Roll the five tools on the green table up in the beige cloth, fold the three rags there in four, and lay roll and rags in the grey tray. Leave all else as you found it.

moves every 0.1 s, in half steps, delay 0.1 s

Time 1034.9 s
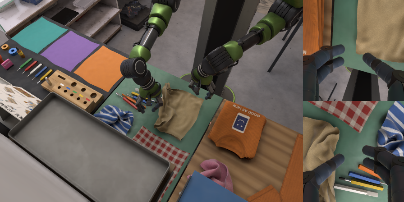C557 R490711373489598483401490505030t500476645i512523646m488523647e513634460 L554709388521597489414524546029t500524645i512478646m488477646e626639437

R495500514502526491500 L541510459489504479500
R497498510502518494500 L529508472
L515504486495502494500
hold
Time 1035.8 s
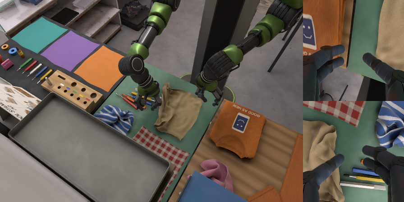C557 R490711375491599486402494518033t500474645i512524647m488525647e513635462 L559711382528594483420533550034t500526645i512475646m488475646e624639435

R507500498505508504500 L479502491509540512500t500525500i500474500m500474500
R508500499506508505500 L480502493509542512500t500527500i500472500m500472500
R508500499506508505500 L480504493509542512500t500525500i500475500m500475500
R507500500505508504500 L480504493510542510500i500483500m500483500
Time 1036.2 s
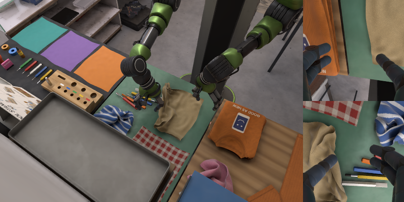C557 R491711374488599490403491522055t500464645i512535647m488535647e513635461 L555712380518597482433525569092t500555646i512446647m488446647e621639433

R507500500505510504500 L482504491510540510500
R507502500506510502500 L482504491510540510500
R510502500508508503500 L483506492508542509500
R508502499505508504500 L482506491508542509500
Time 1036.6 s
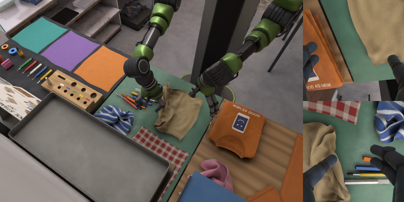C557 R491711374486599493404488527055t500463645i512536647m488536647e514635461 L552712379509598484448518583117t500568646i512433647m488433647e619639431

R508500499505508504500 L483508492510542510500
R508500499505510504500 L483508492509540512500
R510500500506510505500 L483508492510540510500
R510502500506510505500 L482508491506540505500
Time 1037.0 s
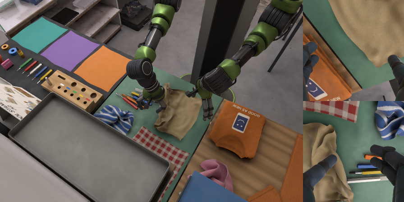C557 R493712374483599498406485532055t500463645i512536647m488536647e514635460 L548714377498599489473510596118t500568646i512433647m488433647e613638426

R510502500506510505500 L480508493506540499500
R513504500505510504500 L480510493502538497500
R514504501505510504500 L479510491504538495500
R514504501505510504500 L480512493504538495500
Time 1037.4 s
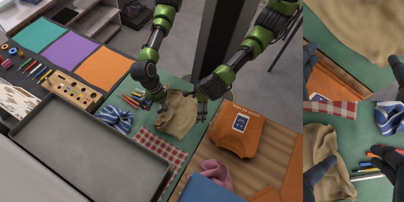C557 R495713373481598503409481537055t500463645i512536647m488536647e515634459 L544716376495600493496507600118t500568646i512433647m488433647e607637420

R516504499505510504500 L479514491504538495500
R516504499506508505500 L480516493504538495500
R516506499506508505500 L482516491502538497500
R514504501505510506500 L485516494502538497500
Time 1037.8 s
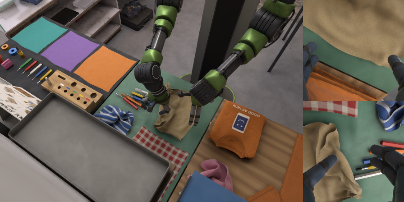C557 R497713373479597507412477541055t500463645i512536647m488536647e516634457 L541719374497600496519504598118t500568646i512433647m488433647e599634413

R512504501504510505500 L488516496502538497500
R509502502505510504500 L491518498504538495500
R506502502505510504500 L494518498504536495500
L496520499502526497500
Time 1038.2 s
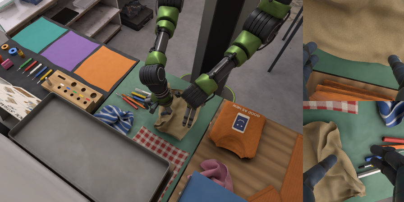C557 R499714373477596512415474545055t500463645i512536647m488536647e517634456 L539722373498600499541502591118t500568646i512433647m488433647e592631409

L498522499
L502526501
L502524501
L503518502
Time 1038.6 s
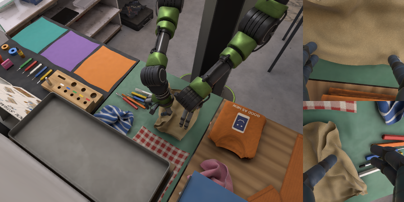C557 R499715373476596513416472547055t500463645i512536647m488536647e517634456 L538726373499600500549501587118t500568646i512433647m488433647e588629406

R502498501
hold
hold
L502502501
L502506501
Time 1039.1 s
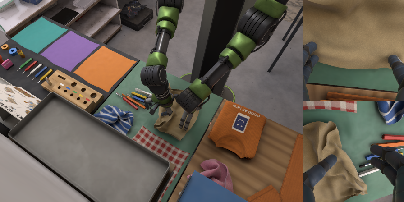C557 R499715373476596513416472547055t500463645i512536647m488536647e517634456 L538728373499600500549501587118t500568646i512433647m488433647e587628405

L502510501
L502510501
hold
hold
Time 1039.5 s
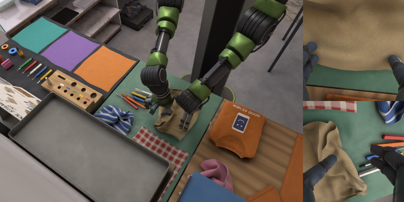C557 R499714373476596513416472547055t500463645i512536647m488536647e517633456 L538730373499600500549501587118t500568646i512433647m488433647e586628404

L500502503
hold
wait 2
R510498497 L511502498i500500499m500500499
R516500492 L520502493
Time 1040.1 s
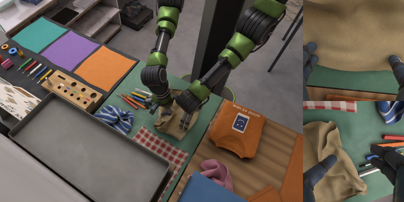C557 R499714373476596513416472547055t500463645i512536647m488536647e517633456 L538730373499600500549501587118t500569646i512433647m488433647e586628404

R523500490 L528502489
R524500488 L530502487t500499500
R524500488 L531502489
R524500488 L531502489i500500501m500500501
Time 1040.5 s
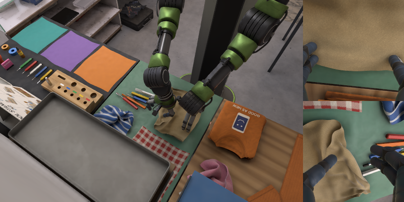C557 R503715371476596513416472547055t500463645i512536647m488536647e518633454 L542730371499600500549500587119t500569645i512433646m488433646e589629405

R526500489 L530500487t500498500
R524500488 L530500487
R524500488 L531502489
R524500488 L531502489
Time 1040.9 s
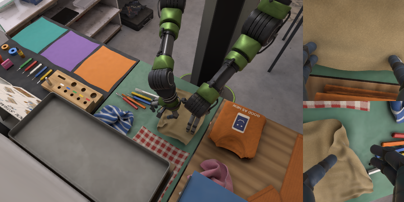C557 R507715369476596513416472547055t500463645i512536647m488536647e519632452 L547730368499600500549501587118t500568645i512432647m488432647e593630405

R523500490 L531502489i500501500
R523500490 L528502489t500500501m500502501
L520502493
R510498497 L512502497
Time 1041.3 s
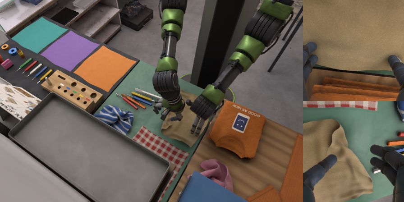C557 R511715367476596513416472547055t500463645i512536647m488536647e520631450 L552730366499600500549501587118t500568645i512433647m488432647e595631406

Lm500502500
L503502502
hold
hold
hold
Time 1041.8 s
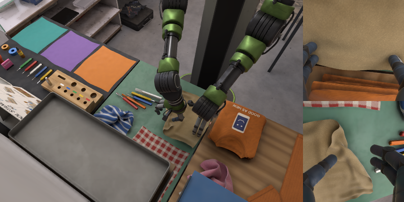C557 R511715367476596513416472547055t500463645i512536647m488536647e520631450 L552730366499600500549501587118t500569646i512433647m488433647e595631406

Lt500498501
hold
hold
Lt500498500
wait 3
R502506487
R506514472
R509520462
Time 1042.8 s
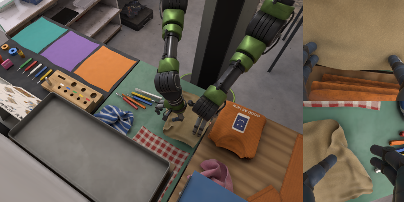C557 R511716366476596513416472547055t500463645i512536647m488536647e519630447 L552730366499600500549501587118t500568645i512433647m488433647e595631406

R509522464
R506520472
R503520482
R502520491
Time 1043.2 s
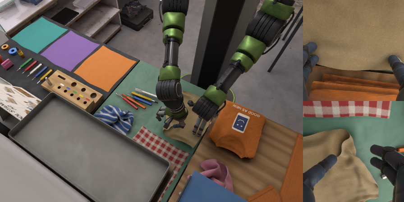C557 R512720359476596514416472547055t500463645i512536647m488536647e519626438 L552730366499600500549501587117t500568645i512433647m488433647e595631406

R501522498500500500500
R500524500 Lm500500501
R499522502 Lt500499501
R499520502
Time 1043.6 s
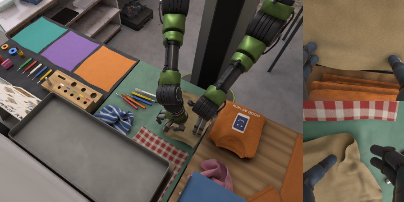C557 R513724358476596514416472547055t500463645i512536647m488536647e519623434 L552730366499600500549501587118t500568645i512433647m488433647e595631406

R498514503
R495508504 Lm500501500
R492502507
R490500510
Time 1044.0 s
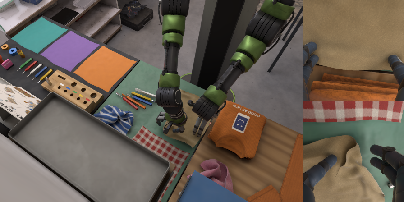C557 R512727359476596514416472547055t500463645i512536647m488536647e518622432 L552730366499600500549501587118t500568646i512433647m488433647e595631406

R486498515
R481500518 Lm500501500
R478498519
R478498519
